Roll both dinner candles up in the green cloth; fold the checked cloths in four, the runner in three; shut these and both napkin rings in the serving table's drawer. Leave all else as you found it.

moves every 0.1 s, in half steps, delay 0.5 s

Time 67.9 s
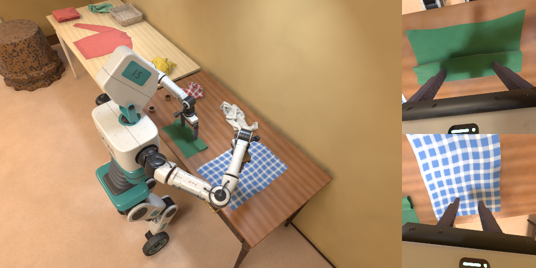C550 R555800447499600500533500405050e525755381 L489829530500600500441500581128e430739570

L480504487
L488504493
hold
hold
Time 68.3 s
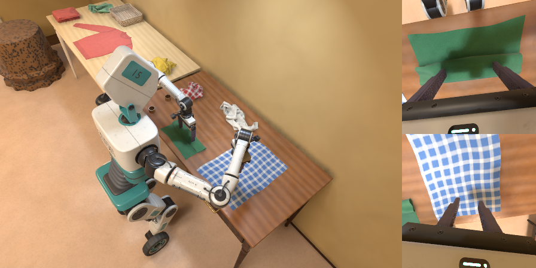C550 R555800447499600500533500405050e525755381 L485829527501600500441500581128e429738570

hold
hold
L500496500
L502490501
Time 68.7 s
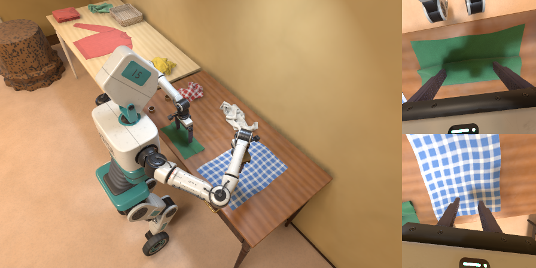C550 R555800447500600500533500405050e525755381 L482829525501600500441500581128e427737571

L503488502
L505488504
L513490510
L522494517
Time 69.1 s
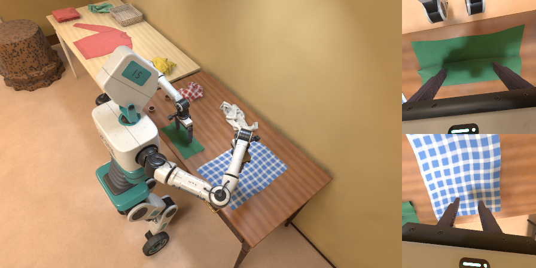C550 R555800447500600500533500405050e525755381 L481829525501600500441500581128e427737571

L528496519
L528498519
L520502513
L509506507
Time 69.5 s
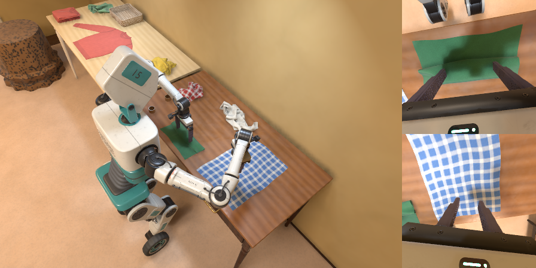C550 R555800447499600500533500405050e525755381 L482827525500600500441500581128e427736571

L505512504
L503516502
hold
hold
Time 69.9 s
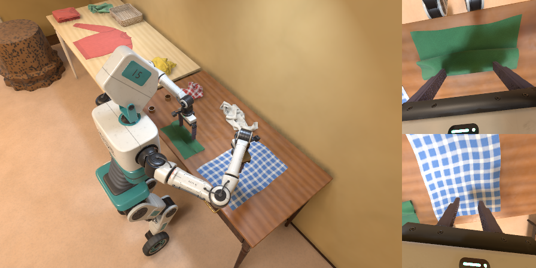C550 R555800447500600500533500405050e525755381 L487826529500600500441500581128e429737570

hold
L500502500
hold
L499504502
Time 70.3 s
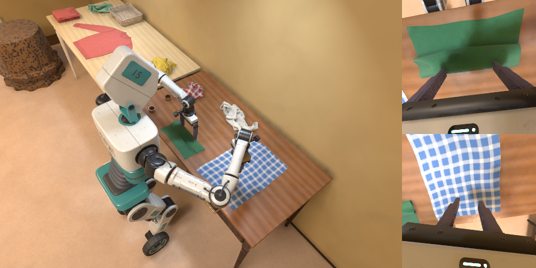C550 R555800447500600500533500405050e525755381 L489828530500600500441500581128e429739570

L500504500
L500504500
L500504500
L500504500
hold
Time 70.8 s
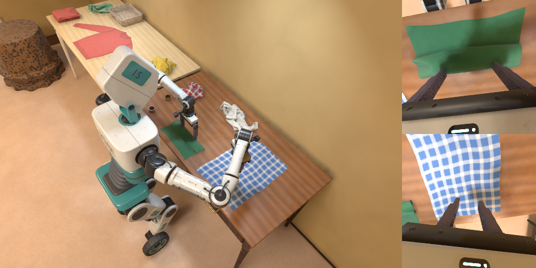C550 R555800447499600500533500405050e525755381 L489829530500600500441500581128e429739570

L498504499
L496504499
L494502498
L492502494
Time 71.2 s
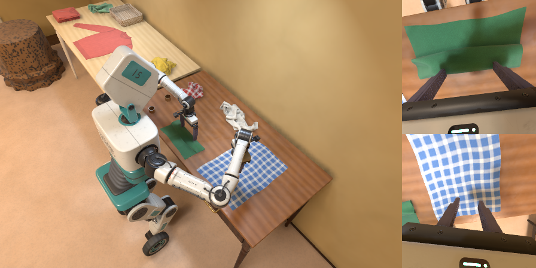C550 R555800447500600500533500405050e525755381 L489830530500600500441500581128e429739570

L491504493
L489504494
L488504493
L486504492
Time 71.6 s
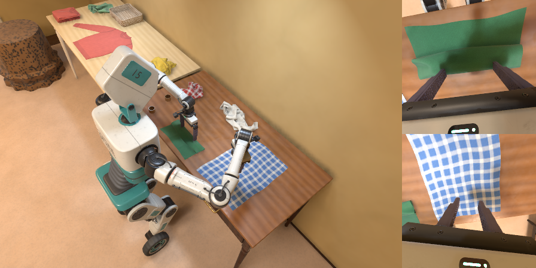C550 R555800447500600500533500405050e525755381 L489830530500600500441500581128e429739570

L485504490
L483504489
L481504488
L481504488
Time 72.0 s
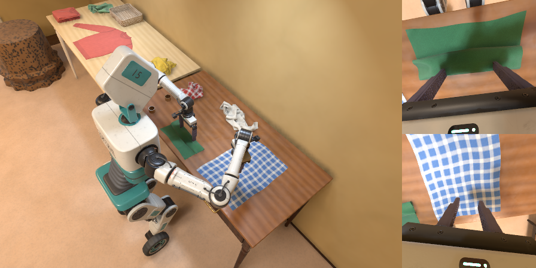C550 R555800447500600500533500405050e525755381 L487830529500600500441500581128e429739570

L481504485
L481504485
L478506486
L477504484
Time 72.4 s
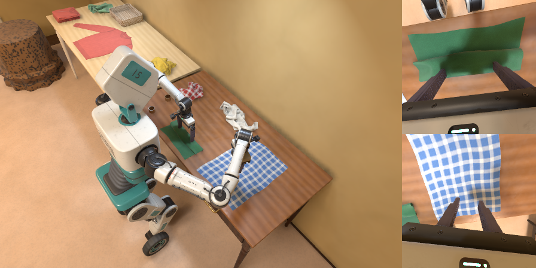C550 R555800447500600500533500405050e525755381 L484829527500600500441500581128e428738571

L475504483
L475506483
L483504486
hold
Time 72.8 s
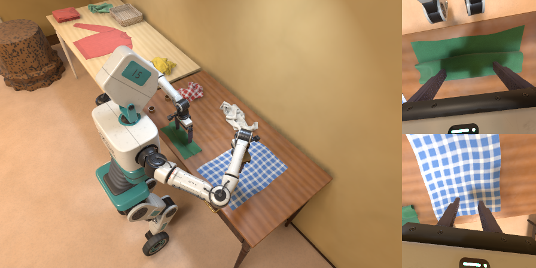C550 R555800447499600500533500405050e525755381 L481829524500600500441500581128e427738571

hold
hold
L500494500
L500490500
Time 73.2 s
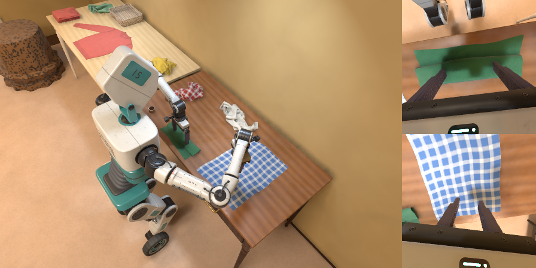C550 R555800447500600500533500405050e525755381 L476829521501600500441500581128e426737572

L502488501
L503488502
L511490509
L520494516
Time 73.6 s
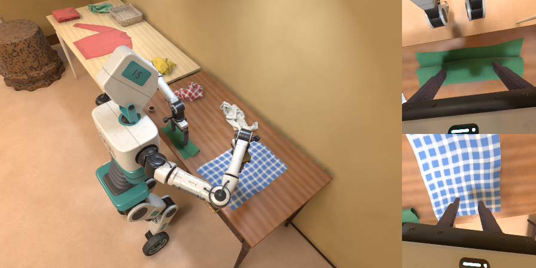C550 R555800447500600500533500405050e525755381 L475829520501600500441500581128e426737572

L528496519
L526498518
L519500512
L509504507
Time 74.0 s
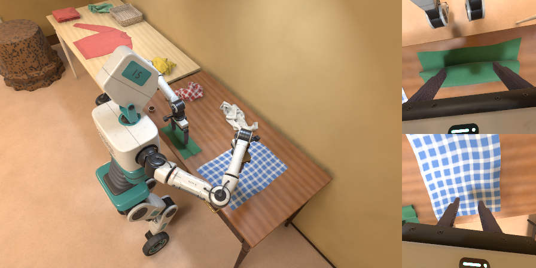C550 R555800447500600500533500405050e525755381 L475827520500600500441500581128e426736572

L505510504
L503514502
hold
hold
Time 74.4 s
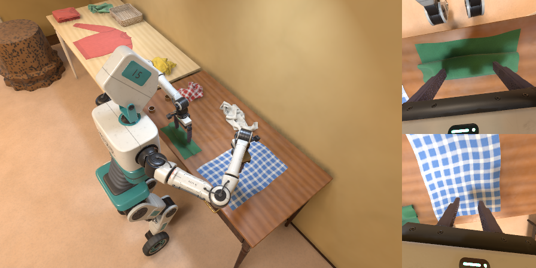C550 R555800447500600500533500405050e525755381 L480826524500600500441500581128e427737572

hold
L500502500
L500504500
hold
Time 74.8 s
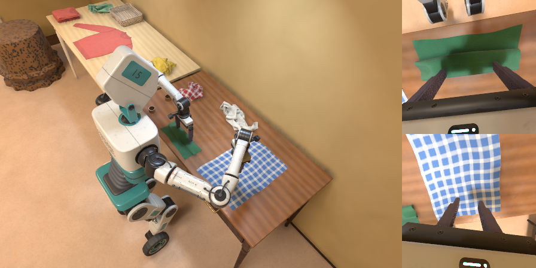C550 R555800447500600500533500405050e525755381 L482828525500600500441500581128e427738571

L500504500
L500504500
L500504500
L498504499
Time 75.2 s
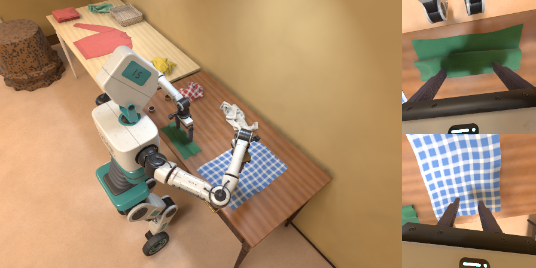C550 R555800447500600500533500405050e525755381 L482828525500600500441500581128e427738571

hold
L498504499
L496504499
L494504498
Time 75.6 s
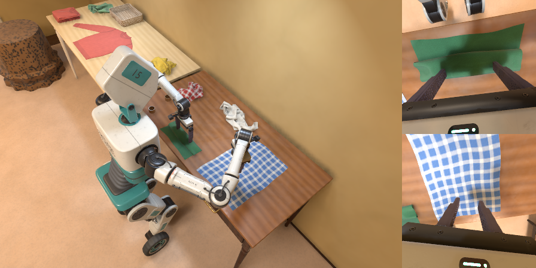C550 R555800447499600500533500405050e525755381 L482829525500600500441500581128e427739571

L495502496
L494502495
L491502495
L488504493
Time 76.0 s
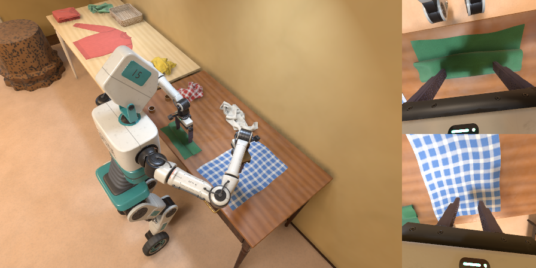C550 R555800447500600500533500405050e525755381 L482829525500600500441500581128e427739571

L486504492
L486504492
L485504490
L485504490
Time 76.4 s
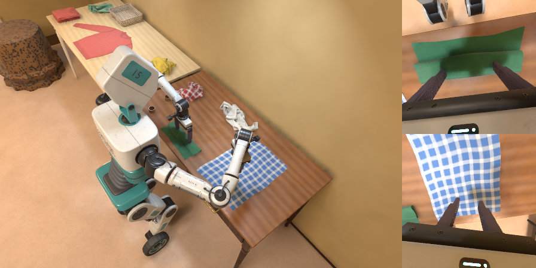C550 R555801447499600500533500405050e525755381 L480829524500600500441500581128e427739572

L485504490
L481504488
L481502488
L481502485
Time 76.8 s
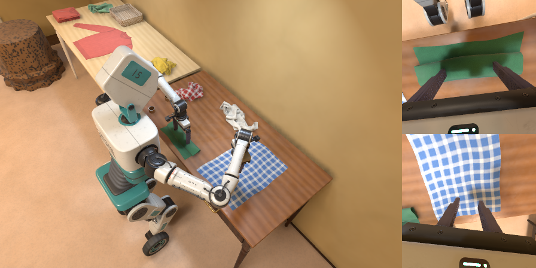C550 R555800447500600500533500405050e525755381 L478829522500600500441500581128e427738572

L481504485
L480504484
L477504484
L481504488
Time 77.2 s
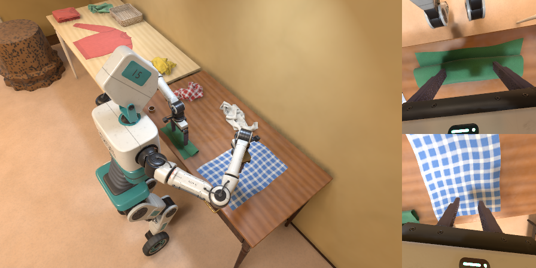C550 R555800447499600500533500405050e525755381 L474829520500600500441500581128e426738572

hold
hold
L498504499
hold
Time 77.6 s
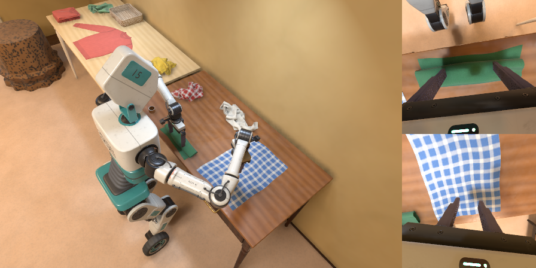C550 R555800447500600500533500405050e525755381 L470829517500600500441500581128e426738572

hold
hold
L500494500
L500490500
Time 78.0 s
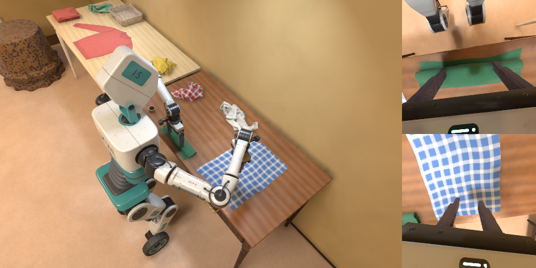C550 R555800447500600500533500405050e525755381 L469829515500600501441500581128e426738572

L502488501
L505488504
L517490511
L530492521
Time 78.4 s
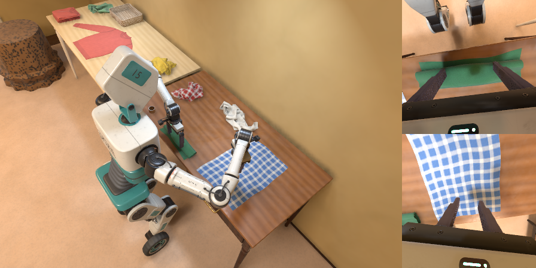C550 R555801447500600500533500405050e525755381 L468829515500600500441500581128e426737572

L536496526
L534498524
L523502516
L511504509
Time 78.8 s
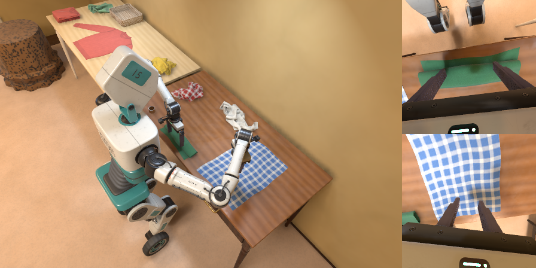C550 R555800447500600500533500405050e525755381 L469827516500600500441500581128e425736572

L505510504
L502512501
L500508500
hold
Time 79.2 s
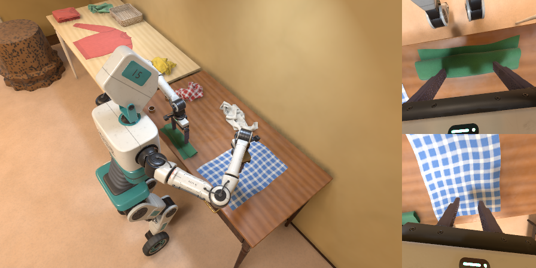C550 R555800447500600500533500405050e525755381 L476826521500600500441500581128e426737572

hold
hold
L500502500
hold
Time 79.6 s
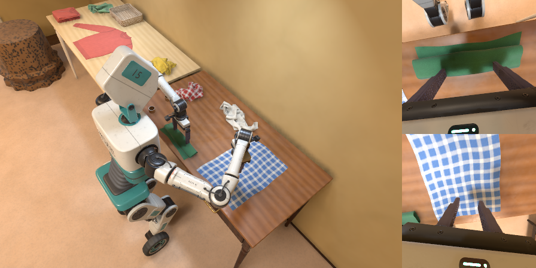C550 R555800447500600500533500405050e525755381 L477828522500600500441500581128e426738572

L500504500
hold
L500504500
hold
L500504500
hold
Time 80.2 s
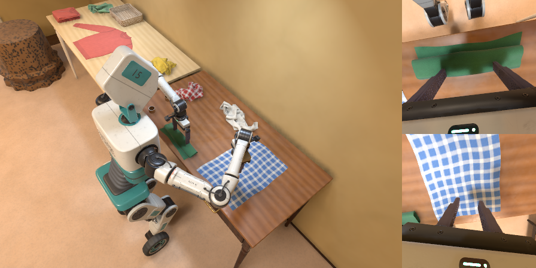C550 R555800447499600500533500405050e525755381 L477828522500600500441500581128e426738572

L498504499
L497504498
L494504495
L492504494
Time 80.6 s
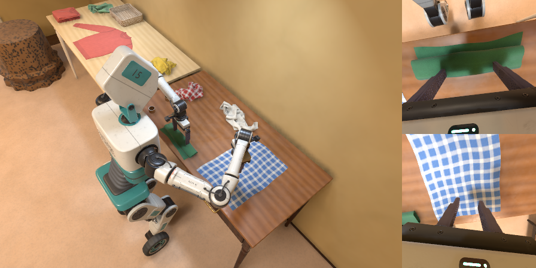C550 R555800447500600500533500405050e525755381 L477829522500600500441500581128e426739572

L489502494
L489504494
L489504494
L486504492
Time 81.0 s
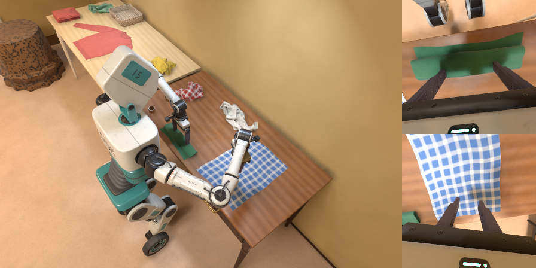C550 R555800447500600500533500405050e525755381 L477829522500600500441500581128e427739572

L485504490
L485504490
L485504490
L484504488
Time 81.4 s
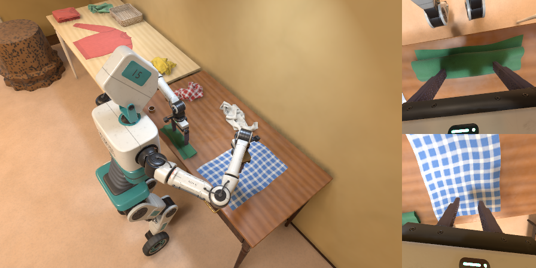C550 R555800447500600500533500405050e525755381 L476829520500600500441500581128e426739572

L483504486
L481504488
L481504488
L480504487
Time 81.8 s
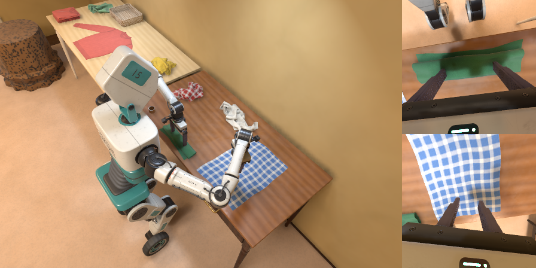C550 R555800447500600500533500405050e525755381 L473829519501600500441500581128e426739572

L480504487
L480504487
L487504490
L494504495
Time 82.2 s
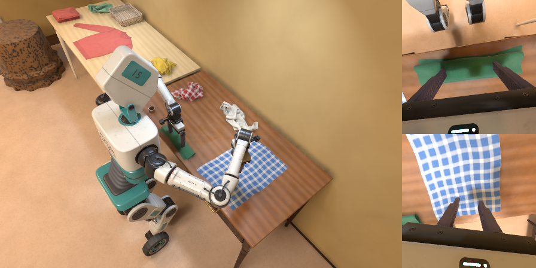C550 R555801447499600500533500405050e525755381 L470829516500600500441500581128e426739572

hold
hold
hold
hold
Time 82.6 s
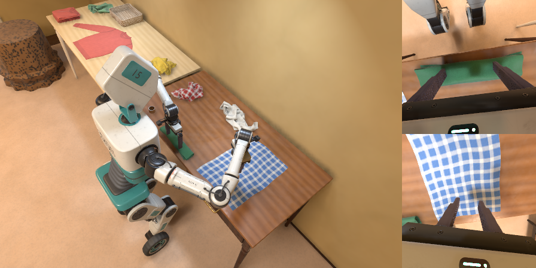C550 R555800447500600500533500405050e525755381 L466829514500600500441500581128e426738572

R498500503 L498490499
R495500506 L499476502
R493500509 L502472501
R493500509 L502474501500500500495
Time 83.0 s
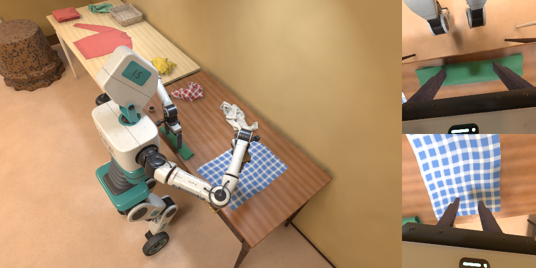C550 R555800447500600500533500405050e525755381 L466829513500600500441500581128e426738572

R491500511500506500500 L503478502500494500500
R491500511500512500500 L503480502500486500489
R490500513500514500500 L503482505500480500500
R490502513500514500500 L505484507500480500483
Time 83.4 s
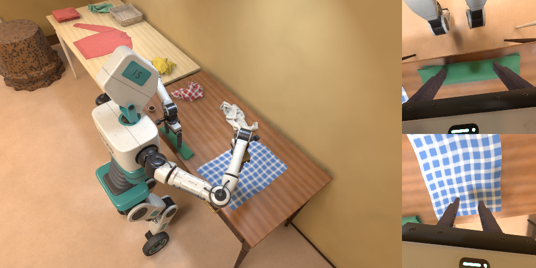C550 R554800447500600500533500405050e525755381 L465826513500600500441500581128e425737573

R489502514500514500500 L505484507500480500500
R489502514500516500497 L505484507500480500494
R487502513500518500500 L505484507500478500500
R487502513500518500500 L507484508500478500494
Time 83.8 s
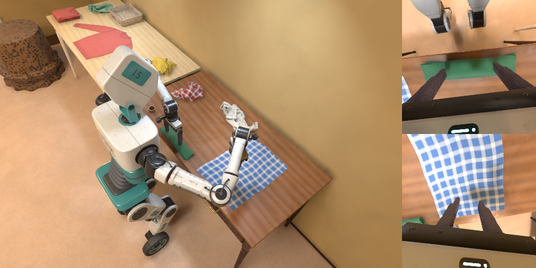C550 R552800450500600500526500403050e526755383 L466821514500600500434500575117e424734573

R488502516500516500500 L507486508500478500500
R486502517500518500500 L505486509500476500494
R486502517500518500500e504494511 L507486511500474500500e496488499
R486502517500518500500e504486508 L509486512500474500495e496488499
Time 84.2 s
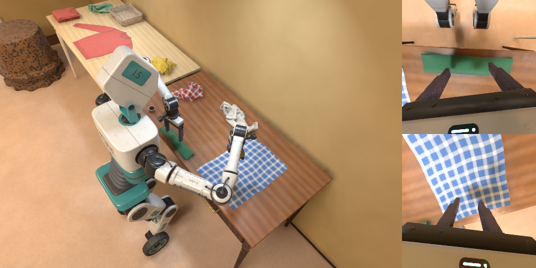C550 R550801453500600500516500401050e527756385 L467818515500600500424500565105e423733573

R486502517500520500500e505490509 L509486512500474500500e494488501
R485502519500520500500 L510486513500474500494e494490501
R484502520502520501500 L509488515500472500500e494494501
R482504519502522501500 L509490515500472500494e493494502
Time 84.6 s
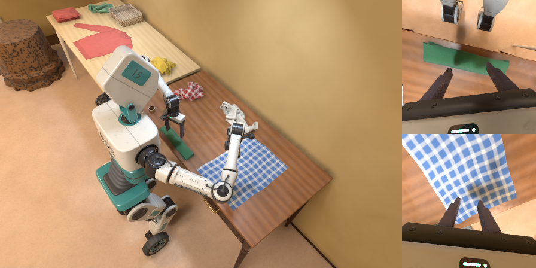C550 R547801456500600500502500400047e528756387 L468815517500600500414500551093e422731573

R482504519499522502500 L510490516500472500500e494492501
R484504520499522502497 L510490516500470500495
R483504522500524500500 L510490516500470500500
R482504524500524500500 L511490519500470500494
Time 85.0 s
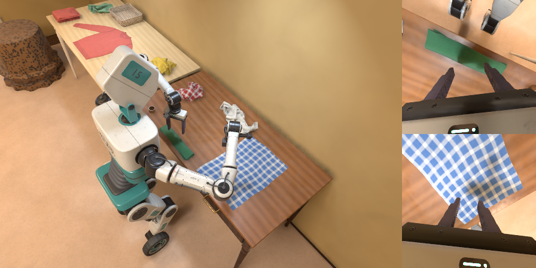C550 R544802460500600500487500401047e529755389 L470811520500600500405500532082e421728573

R482504524500524500500e505494517 L512492520500468500500
R482504524500524500500e505486514 L512494520500468500494
R479504524500524500500e505490517 L514494518500466500500
R479504524500526500500 L512494520500466500495
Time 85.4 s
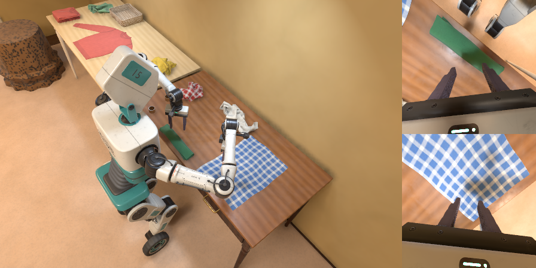C550 R540803465499600500470500404047e530755393 L473809523500600500401500510071e420727574

R480504525500526500500 L514494521500466500500
R479504527500526500500 L516494522501466498494
R479506527500526500500 L514496524501464498500
R478506528500528500500 L514498524500464500494
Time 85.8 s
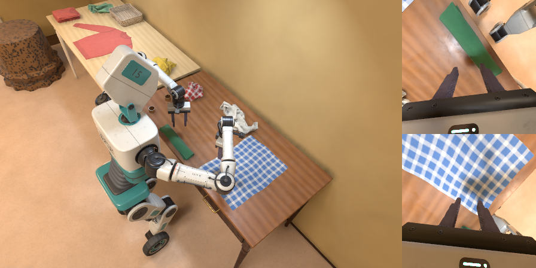C550 R536803470500600500453500412044e531754397 L475807527500600500401500486059e419726574

R475506529500528500500 L516498525500464500500
R477506526500526500500 L516500522500466500500
R488504516502516501500 L509500515500478500500
R495500506
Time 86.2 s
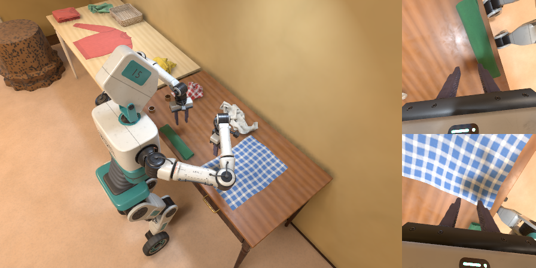C550 R531804476500600500435500424044e532755403 L479806533500600500409500457048e418725574

hold
R500500500500500500500
hold
B500500497
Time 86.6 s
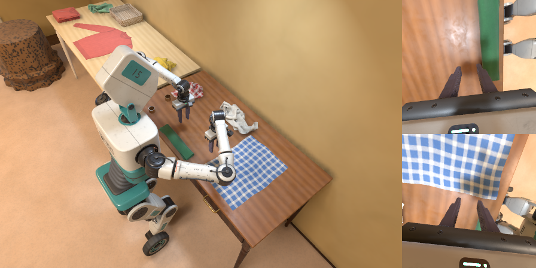C550 R527806481500600500423500436044e533756408 L482806537500600500421500438042e418725574

B500500490
B500500483
B500500476
R501500498 L501500498 B500500469
B500500462
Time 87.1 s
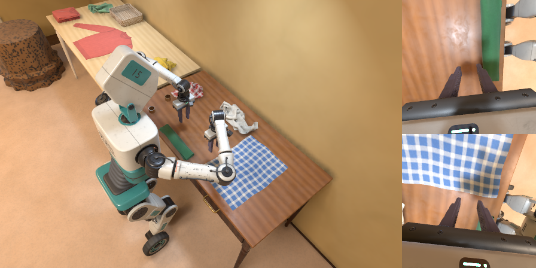C550 R526806482500600500422500437044e533756409 L482806537500600500422500437042e418725574

L501500498 B500500457
B500500451
B500500445
R499500497 B500500440
